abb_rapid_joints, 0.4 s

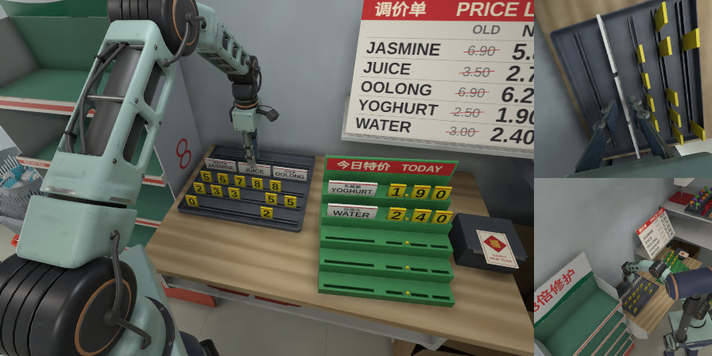R joints -44 53 -1 75 1 52 -91, 471 417 92, 1 0 -100, -72 -69 -1, 26. Torso joints 436. Base. Camera 155 -230 658, 36 64 -68, 85 -53 -5
MoveAbsJ [-44.1,53.0,-1.1,74.9,1.0,51.8,-91.2], vmax, fine, tool0;
g_MoveTo 26.0;
Set_torso [435.9];
Set_base [0.0,0.0,0.0];

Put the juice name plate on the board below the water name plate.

MoveAbsJ [-43.8,53.7,-0.8,74.5,1.2,51.2,-91.4], vmax, fine, tool0;
